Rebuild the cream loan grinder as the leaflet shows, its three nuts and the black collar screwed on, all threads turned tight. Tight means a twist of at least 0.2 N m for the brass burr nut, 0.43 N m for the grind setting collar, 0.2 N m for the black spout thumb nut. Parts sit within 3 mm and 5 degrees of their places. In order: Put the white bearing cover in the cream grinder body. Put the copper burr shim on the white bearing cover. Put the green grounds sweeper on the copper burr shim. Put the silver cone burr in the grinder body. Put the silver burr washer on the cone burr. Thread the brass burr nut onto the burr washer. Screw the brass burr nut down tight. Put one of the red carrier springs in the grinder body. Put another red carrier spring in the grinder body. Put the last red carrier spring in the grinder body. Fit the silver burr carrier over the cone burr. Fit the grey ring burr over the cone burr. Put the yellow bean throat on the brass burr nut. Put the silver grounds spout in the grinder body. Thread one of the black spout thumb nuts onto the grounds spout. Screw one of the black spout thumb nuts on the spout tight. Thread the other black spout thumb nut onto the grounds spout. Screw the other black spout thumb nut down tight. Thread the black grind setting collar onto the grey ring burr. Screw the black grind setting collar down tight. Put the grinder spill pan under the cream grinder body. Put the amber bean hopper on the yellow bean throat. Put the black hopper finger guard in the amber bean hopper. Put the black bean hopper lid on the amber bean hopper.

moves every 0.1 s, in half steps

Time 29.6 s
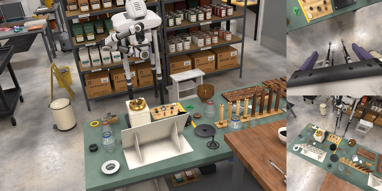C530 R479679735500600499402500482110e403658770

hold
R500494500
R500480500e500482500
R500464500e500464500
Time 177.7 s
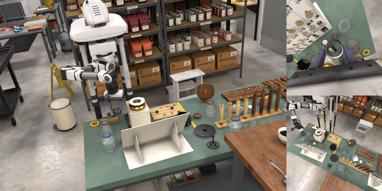C530 R434708587500600500400500508057e357659634

R504496501500492500500
hold
hold
hold
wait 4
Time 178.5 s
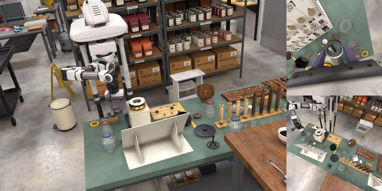C530 R435708587500600500400500504057e357659633

B497502500
B491508500
B483516500
R501496504 B474524500
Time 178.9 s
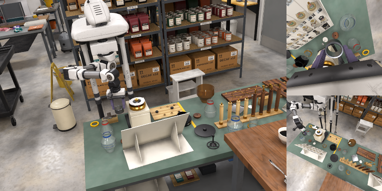C530 R438708592500600500400500504057e360659638

B466530501
B460535501
B457538501
B456539500
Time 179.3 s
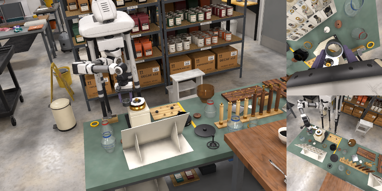C530 R449708612500600500400500504057e370659656

B457538500
B460536500
B465532501
B472525501
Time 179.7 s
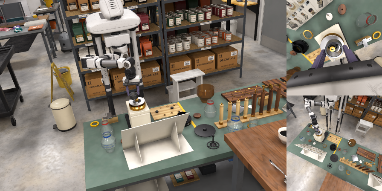C530 R460707632499600499400499504057e382659676

B481517500
B490509500
hold
hold
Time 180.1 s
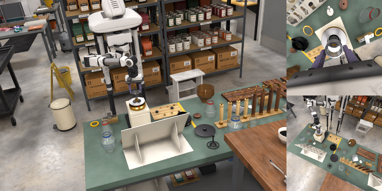C530 R463708636500600500400500504057e385659683

hold
hold
hold
hold
hold
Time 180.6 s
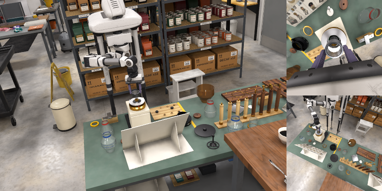C530 R463708636500600500400500504057e385659682

R500504500
R499510498
R501518498
R501524498
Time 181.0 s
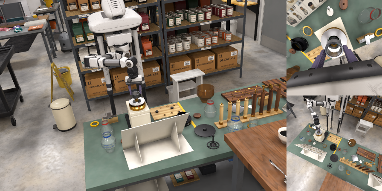C530 R463710636500600500400500504057e385660682

R501528498
R499526498
R500524500
R501524502
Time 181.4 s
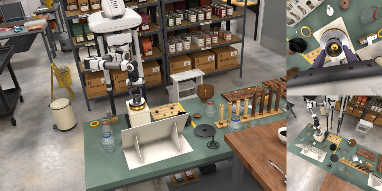C530 R463716635500600500400500504057e385663681

R501522502
R500520500
R500520500
R500520500
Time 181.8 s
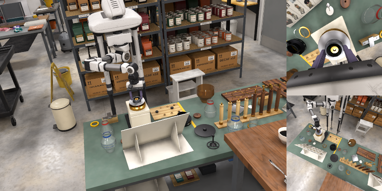C530 R463721635499600500400499504057e385665681

R501514502
R501508502
R500504500501500498500
hold
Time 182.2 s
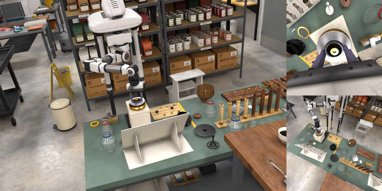C530 R463723635500600500400500504057e384666681

hold
R502500499500500500510
R502500499500500500509
hold
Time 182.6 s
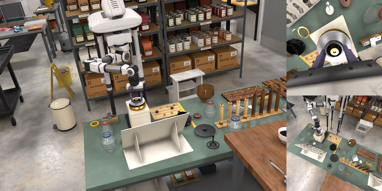C530 R463723635500600500400500504057e384667681

hold
hold
hold
hold
R498490501
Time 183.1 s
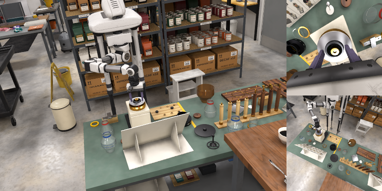C530 R463723635500600500400500504066e384667681

R498476501
R489458504
R475452506500500500514
R448462514500502500500
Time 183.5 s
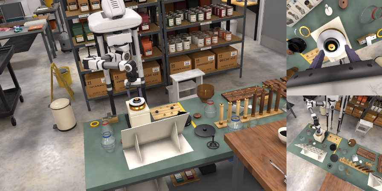C530 R459714636500600500400500504068e383663683

R424484519
R409510524500502500500
R403530526500504500500
R401542526
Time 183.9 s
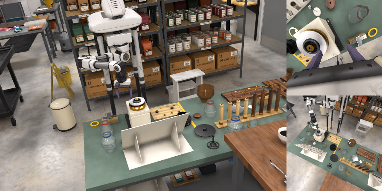C530 R440717641500600499400500506080e369664695

R403548526
R405550525502502499500
R407552524502504501500
R407554524500504500500
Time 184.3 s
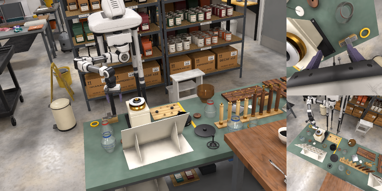C530 R419728646500600500400500508080e357671710

R407556524
R407554524500502500500
R409554524501504502500
R407554524
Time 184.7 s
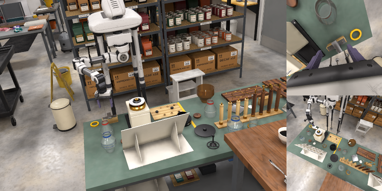C530 R399740651500600500401500510080e350677725

R406554522500502500500
R406556522500502500500
R409558524500504500500
R420562520
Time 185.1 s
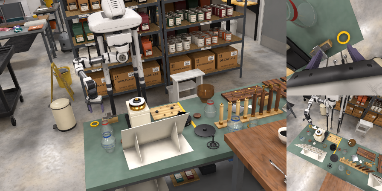C530 R380752656500600500401500512080e346682738

R434568516e495538539
R457574511
R479576506
R494562502
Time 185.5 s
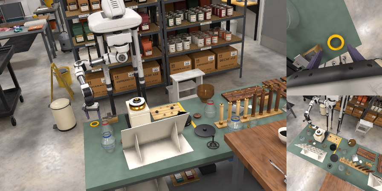C530 R372768658500600500401500512080e346690743

R498540501
R500518500
hold
R500500500500502500500
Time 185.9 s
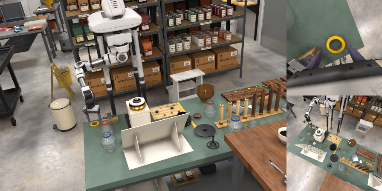C530 R371771658500600500401500512080e346692743

R500500500
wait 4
R501498498
hold
hold
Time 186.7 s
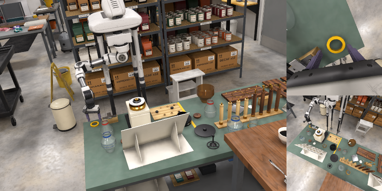C530 R372771658500600500401500513080e346692742

hold
R496506501
R494512500
R491520499
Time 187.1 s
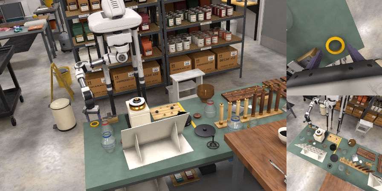C530 R371773658500600500401500513080e346693743

R491526499
R496528499
R500526500
R500518500
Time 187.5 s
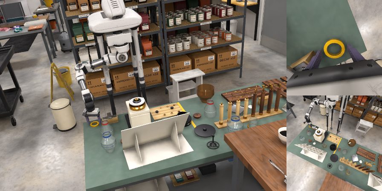C530 R370778658500600500401500513080e347695742

R498510501
R498506501
R500502500
hold
R500500500500500500460
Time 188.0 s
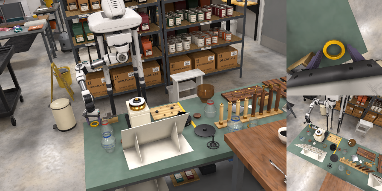C530 R370779658500600500401500513080e347696742

R500500500500500500460
R500500500500500500460
R500500500500500500460
R500500500500500500490
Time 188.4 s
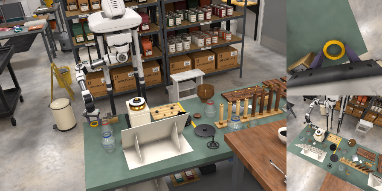C530 R370779658500600500401500513066e347696742

R500500500500500500490
R500500500500500500490
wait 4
R500490500e499502504
R502476501
R508454500
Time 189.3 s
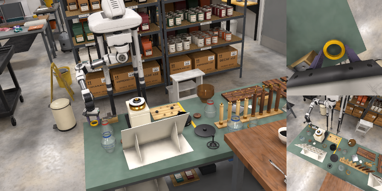C530 R370776658500600500401500513066e347696742

R515432495
R534420489500498500500
R552416486
R570424483500498500500e504472465
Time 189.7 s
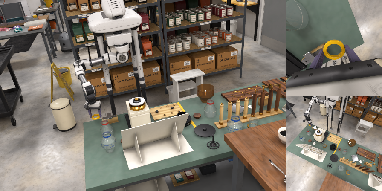C530 R379759656500600500401500512066e346687740

R581432479500498500500
R587436477500498500500
R589438477502496499500
R589440477
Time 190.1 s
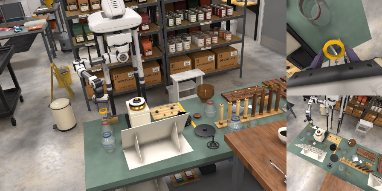C530 R397746651500600500401500510066e349682729

R591440476500498500500
R591440476500498500500
R589440477
R589440477500498500500
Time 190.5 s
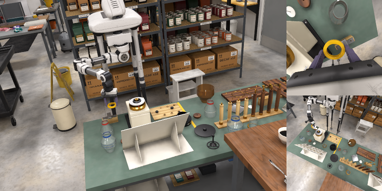C530 R417733646500600500400500509066e354675714

R591440476500496500500
R591440476
R591440476
R591444476500498500500
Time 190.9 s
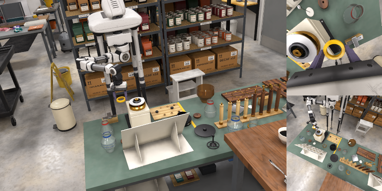C530 R436720641500600500400500507066e365668700

R595450475500496500500
R597462474
R595476475499498498500
R578496480499498498500
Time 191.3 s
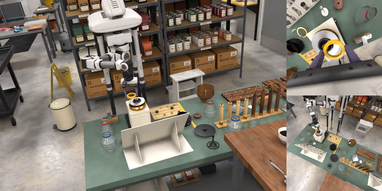C530 R457713636500600501400500505066e379663686

R556514485
R531524493498498501500
R511522496
R500512500
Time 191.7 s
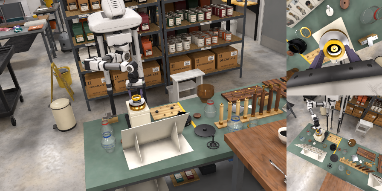C530 R462717635500600500400500504066e385664681

R498504501
hold
hold
R500502500
R500506500
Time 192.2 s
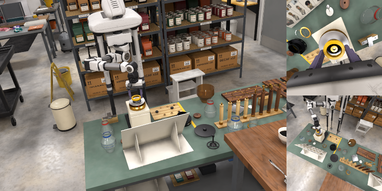C530 R462718635500600500400500504066e384665681

R502510499
R502512499
R502512499
R500510500
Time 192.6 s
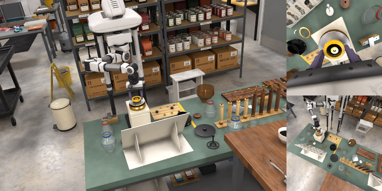C530 R462720634500600500400500504066e385666681

R501508502
hold
R500504500
hold
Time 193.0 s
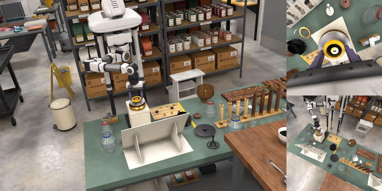C530 R463720635500600500400500504066e384666681

hold
R498504501500500500510
hold
hold
R500504500
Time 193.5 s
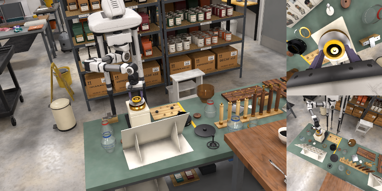C530 R462721635501600500400501504073e384666681

hold
hold
R500498500
R500488500
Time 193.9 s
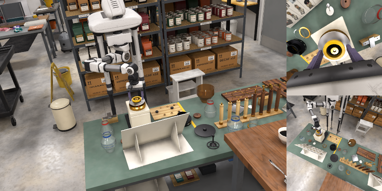C530 R462721635500600500400500504076e384666681

R498476501
R489462505
R478452511500498500470
R455462524500494500500
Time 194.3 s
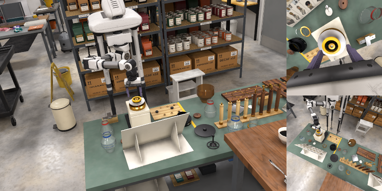C530 R459712636500600499400500503076e383663683

R433482535500492500500
R419506544502490499500
R416524547502490499500
R418542546500490500500
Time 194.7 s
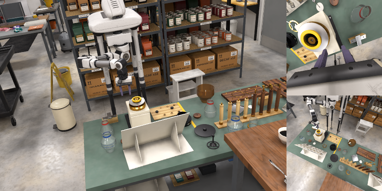C530 R442715645500600500400500496046e369664695

R419554544500490500500
R421558543502490499500
R421558543502490499500
R421558543500490500500
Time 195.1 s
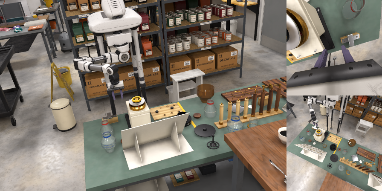C530 R425727654501600500401501488046e357672711

R421558543500490500500
R421558543501490502500
R423560542501490502500
R432562538500492500500
